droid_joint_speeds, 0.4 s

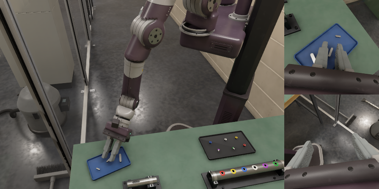R joints -1 28 32 108 86 42 10, 402 -30 274, 9 67 -73, 100 -4 9, 94. L joints 62 63 75 32 36 -41 173, 191 627 30, -5 76 -65, 100 7 1, 21. Torso joints 882. Camera -131 930 693, 38 -66 -65, -86 -50 0

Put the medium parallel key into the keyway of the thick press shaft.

[0.00, 0.00, 0.00, 0.00, 0.00, 0.00, 0.00, 0.00, 0.01, 0.03, -0.02, -0.01, -0.01, 0.00, 0.00, 0.78, 0.000]
